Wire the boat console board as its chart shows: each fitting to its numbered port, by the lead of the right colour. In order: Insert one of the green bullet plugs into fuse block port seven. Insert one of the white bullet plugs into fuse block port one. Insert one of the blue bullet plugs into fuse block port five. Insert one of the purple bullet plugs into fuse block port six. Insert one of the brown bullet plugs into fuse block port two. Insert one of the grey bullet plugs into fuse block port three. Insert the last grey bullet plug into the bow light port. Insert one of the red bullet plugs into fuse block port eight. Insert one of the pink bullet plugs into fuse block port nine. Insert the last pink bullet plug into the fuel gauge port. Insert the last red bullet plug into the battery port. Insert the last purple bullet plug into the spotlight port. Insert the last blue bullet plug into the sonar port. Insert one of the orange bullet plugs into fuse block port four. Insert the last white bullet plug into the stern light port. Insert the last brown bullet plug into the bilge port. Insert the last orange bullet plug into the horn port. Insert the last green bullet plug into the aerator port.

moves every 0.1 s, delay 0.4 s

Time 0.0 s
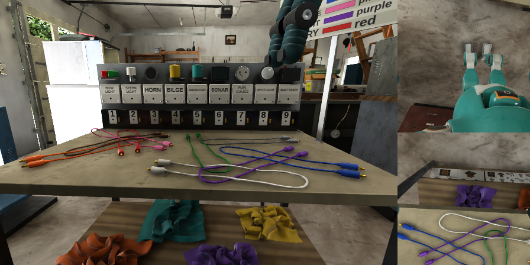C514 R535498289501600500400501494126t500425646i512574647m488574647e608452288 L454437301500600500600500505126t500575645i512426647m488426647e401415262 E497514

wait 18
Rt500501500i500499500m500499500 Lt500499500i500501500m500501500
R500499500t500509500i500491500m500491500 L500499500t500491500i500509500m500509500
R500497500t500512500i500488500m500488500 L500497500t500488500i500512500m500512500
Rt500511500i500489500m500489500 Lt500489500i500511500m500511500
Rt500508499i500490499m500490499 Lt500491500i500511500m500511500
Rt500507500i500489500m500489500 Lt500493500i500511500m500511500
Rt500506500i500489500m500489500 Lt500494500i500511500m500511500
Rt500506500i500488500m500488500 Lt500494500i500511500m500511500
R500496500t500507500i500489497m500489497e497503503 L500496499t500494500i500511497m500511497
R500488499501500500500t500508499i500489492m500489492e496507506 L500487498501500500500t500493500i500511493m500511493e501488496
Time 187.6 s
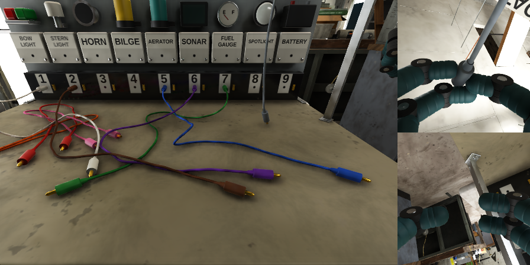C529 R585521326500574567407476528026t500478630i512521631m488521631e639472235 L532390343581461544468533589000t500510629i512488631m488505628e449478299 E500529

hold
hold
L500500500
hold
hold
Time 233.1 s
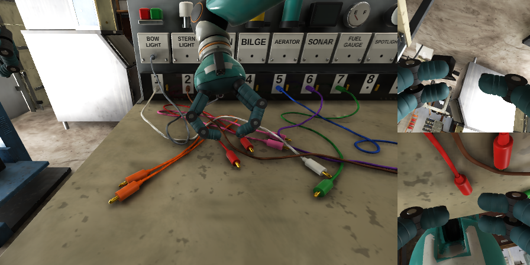C529 R513544313514574434599483502025t500478629i512520631m488520631e551472300 L415519326500574567407524474026t500522629i512479630m488479630e366501236 E500529

hold
Rt500506500i500496501m500495500
hold
R500503501500500501500m500495500
Rt500503500i500496501m500495500
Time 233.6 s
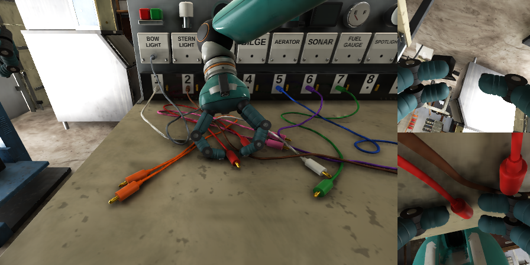C529 R515552310512574434599483500025t500478629i512520630m488520631e554476300 L415519326500574567407524474026t500522629i512479630m488479630e367501236 E500529

Rt500502500i500495501m500495500
Rt500502500m500495500
Rt500503500m500495500
R499504500t500503500i500495500m500495500
Rt500501500m500495500
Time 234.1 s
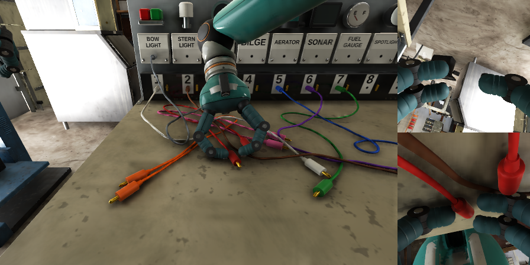C529 R515552310512574434599483499016t500484630i512519630m488515631e554476300 L415520326500574567407524474026t500522629i512479630m488479630e366502236 E500529

Rt500498500i500499500m500495500
Rm500495500
Rt500499499m500495500
Rm500496500
Rt500504498i500498500m500499500
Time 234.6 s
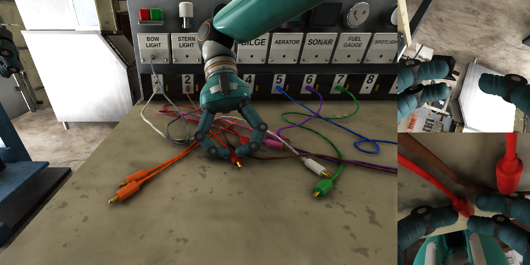C529 R515552310512574434599483499010t500486630i512518631m488510631e554476300 L415520326500574567407524474026t500522629i512479630m488479630e366502236 E500529

Rt500511494i500492497m500495497
Rt500517490i500487494m500491494
Rt500515490i500486493m500490493
Rt500513492i500485494m500491495
R500502500t500513492
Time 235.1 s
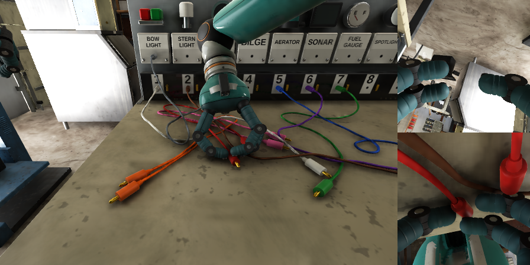C529 R515552310512574434599484499009t500485630i512518630m488503629e554476300 L415519326500574567407524474026t500522629i512479630m488479630e367501236 E500529

Ri500483494m500493496
R501502500t500513491i500482492m500493495
Rm500492495
hold
R501502499
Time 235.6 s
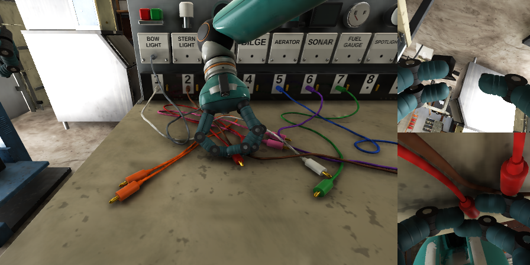C529 R515552310512574434599484499000t500492627i512517629m488498627e554476300 L415519326500574567407524474026t500522629i512479630m488479630e367501236 E500529

R501500499
R501497499
R500490500t500514491i500482491
R500482500t500512493i500484492m500495496
R500477500t500508496i500487494m500497499e504483501
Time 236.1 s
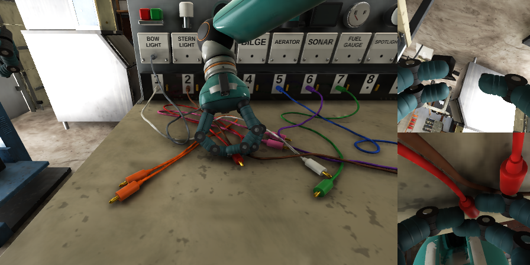C529 R515552310512574434599484499000t500492627i512517630m488497627e554476300 L415519326500574567407524474026t500522629i512479630m488479630e367501236 E500529

R500476500t500505497i500489495m500499500e503482501
R500481500t500506497
Rt500507496i500489495m500498498
R500498500
hold
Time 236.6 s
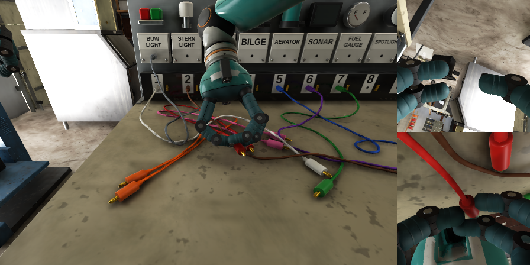C529 R515545310512574434599484499000t500492628i512517631m488497628e556471300 L415519326500574567407524474026t500522629i512479630m488479630e366501236 E500529

hold
hold
R499487501500494500500
R498474501500487499500
R497468502500483499500
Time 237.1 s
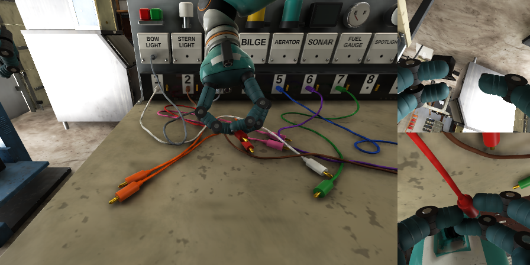C529 R515540310512574434599484499000t500491629i512516631m488498629e557468300 L415520326500574567407524474026t500522629i512479630m488479630e367502236 E500529

R497469502500482499500
R497469502500482499500
R497470503500482499500
R497471503499481499500e479479495
R496471503498481498500e475476492
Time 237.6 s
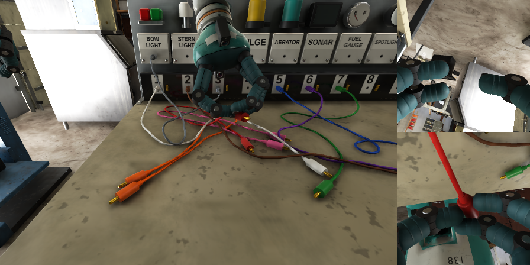C529 R515531311523574437597483515000t500491629i512515631m488498629e553463300 L415520326500574567407524474026t500522629i512479630m488479630e367502236 E500529

R496472503498482497500t500510493i500488494m500496497e473475490
R496473504498482497500t500511492i500487493m500494496e470472486
R496472504498481497500t500512492i500486493e470472484
R496471503499481497500m500494496e473471482
R497473503499482497500e476476483
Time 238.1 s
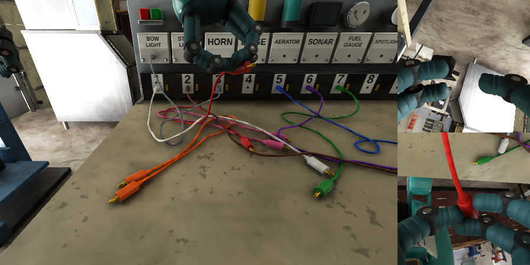C529 R513515313544573447586482547000t500491629i512515631m488498628e543452298 L415520326500574567407524474026t500522629i512479630m488479630e366501236 E500529

R497473504499482496500m500494496e479479483
R496473504500481496500e482480484
R496472504500481497500e487479484
R497474504499482497500e491482486
R497471504500482496500e494480485
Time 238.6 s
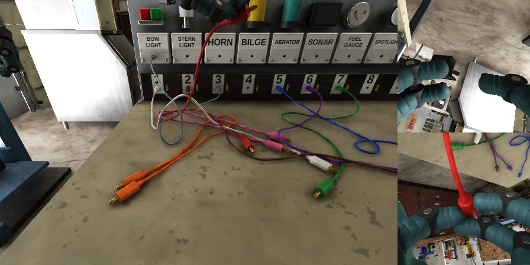C529 R512499315563568464564480574000t500492629i512516631m488497628e528438289 L415519326500574567407524474026t500522629i512479630m488479630e367501236 E500529

R497473504501482496500e496480485
R496474504501481496500
R497472503500481497500
R497471503501482497500
R497473504501482497500
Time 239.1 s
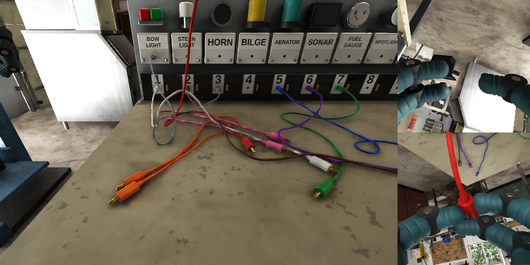C529 R510484318576563488534477591000t500492629i512515631m488497628e522427281 L415519326500574567407524474026t500522629i512479630m488479630e367501236 E500529

R497473504501482497500
R498472503502482497500e507477482
R498472503502482497500e509477481
R498472503502482497500e512478483
R498472504502482497500e515480486
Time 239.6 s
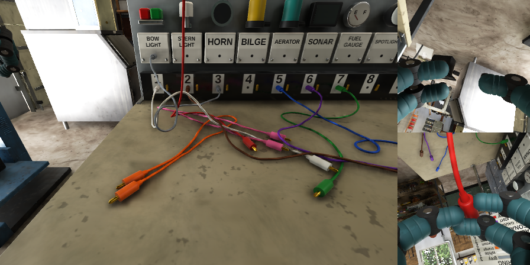C529 R509469321580558516499475597000t500492629i512515631m488497628e523415273 L415519326500574567407524474026t500522629i512479630m488479630e366501236 E500529

R498472504502481497500e520482489
R499473504502481498500e524485493
R499472503503482498500e528488496
R499471504503482498500e529491500
R499471504503482498500e530492500
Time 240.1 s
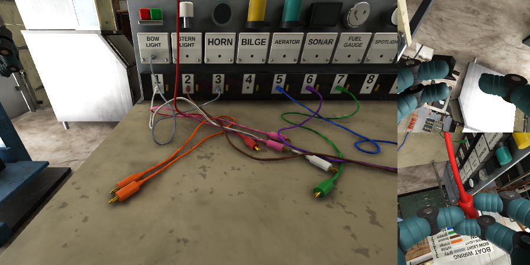C529 R507454324572553544465473590000t500492629i512515631m488497628e529404264 L415519326500574567407524474026t500522629i512479630m488479630e367501236 E500529

R499472504503482498500e531493499
R499472504503482499500e532495499
R499472504503482499500e533499502
R499472504504481499500e535504507
R500472504504481499500e535508511
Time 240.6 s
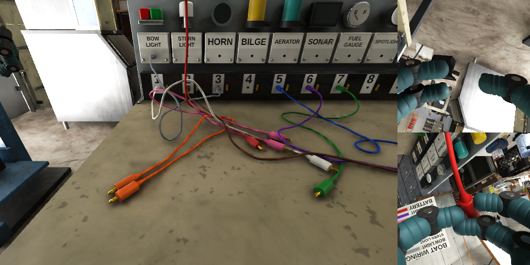C529 R506438326554548569436471571000t500492629i512515631m488497628e544397262 L415519326500574567407524474026t500522629i512479630m488479630e366501236 E500529

R500471504503482499500e534510512
R500472504503482500500e531513513
R500472505504482500500t500513491i500485492m500493495e530516513
R500473505504482500500t500514490i500483491m500492495e527518513
R500472505503482501500t500516488i500482489m500491493e525516510
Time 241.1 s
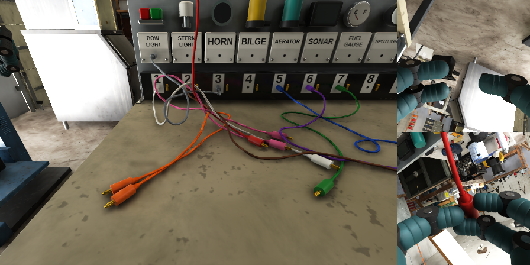C529 R505423329528542586415469542000t500492629i512515631m488497628e562398264 L415519326500574567407524474026t500522629i512479630m488479630e366501236 E500529

R500471505503481501500i500481489m500491493e523516508
R500471505504481501500m500491493e521516508
R500472505504482501500
R499471505504482501500
R499473505503481501500
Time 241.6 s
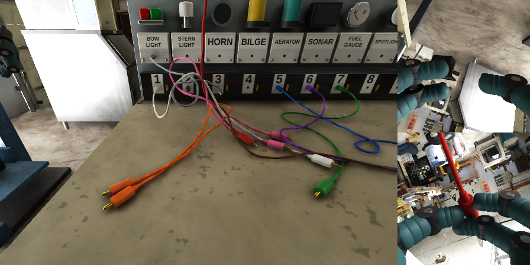C529 R504408332497537593406468510000t500492629i512516631m488496628e577406271 L415520326500574567407524474026t500522629i512479630m488479630e366501236 E500529

R500472505503481502500
R500471506503481502500
R500471506503481502500
R499471506503482503500
R499472506503484503500
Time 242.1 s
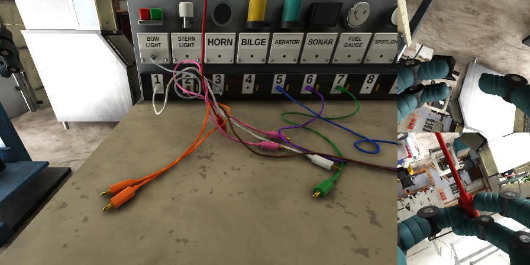C529 R502392334464531588409467475000t500492629i512516631m488496628e586412273 L415520326500574567407524474026t500522629i512479630m488479630e367501236 E500529

R498475505502486502500
R499485503501492501500
hold
R500500499501500500500
hold
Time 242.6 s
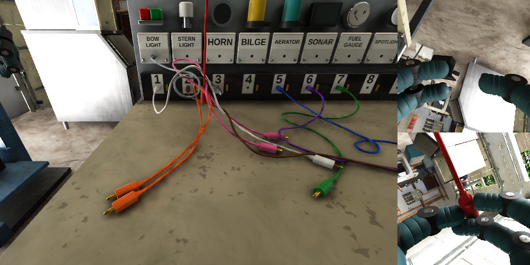C529 R502376337435525572424465445000t500492629i512516631m488496628e587416276 L415520326500574567407524474026t500522629i512479630m488479630e366501236 E500529

R500500500
hold
hold
hold
hold
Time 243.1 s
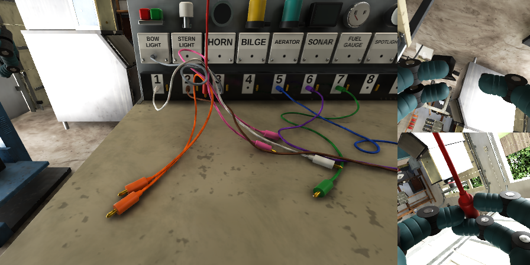C529 R501372338430523568429465439000t500492629i512516631m488496628e585416277 L415520326500574567407524474026t500522629i512479630m488479630e366501236 E500529

hold
hold
hold
hold
hold
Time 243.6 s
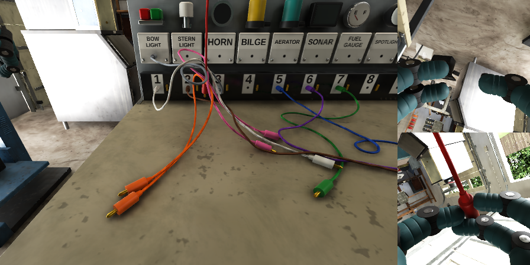C529 R501372338430523568429465439000t500492629i512516631m488496628e585416277 L415520326500574567407524474026t500522629i512479630m488479630e366501236 E500529

hold
hold
hold
hold
hold
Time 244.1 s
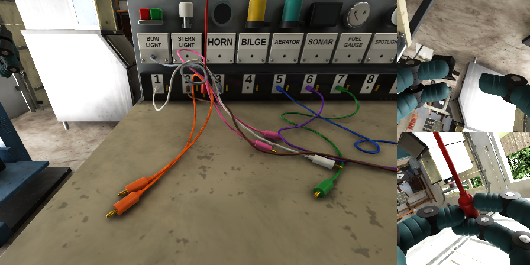C529 R501372338430523568429465439000t500492629i512516631m488496628e585416277 L415520326500574567407524474026t500522629i512479630m488479630e366501236 E500529

hold
hold
hold
hold
hold
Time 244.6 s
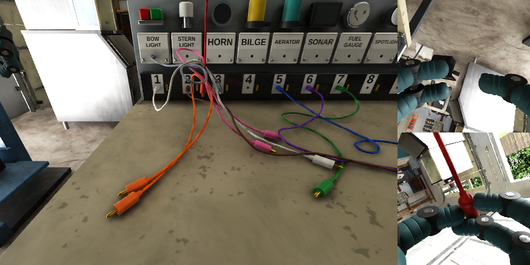C529 R501372338430523568429465439000t500492629i512516631m488496628e585416277 L415520326500574567407524474026t500522629i512479630m488479630e366501236 E500529

hold
hold
hold
hold
hold
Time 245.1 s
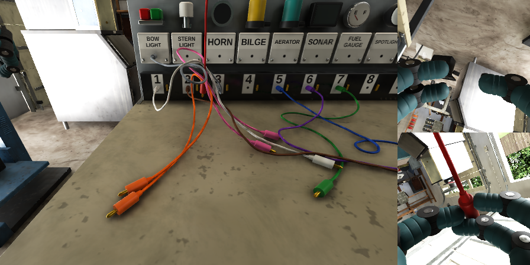C529 R501372338430523568429465439000t500492629i512516631m488496628e585416277 L415520326500574567407524474026t500522629i512479630m488479630e366501236 E500529

hold
hold
hold
hold
hold
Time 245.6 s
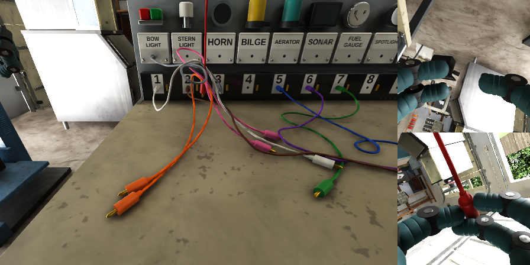C529 R501372338430523568429465439000t500492629i512516631m488496628e585416277 L415520326500574567407524474026t500522629i512479630m488479630e366501236 E500529

hold
hold
hold
hold
hold
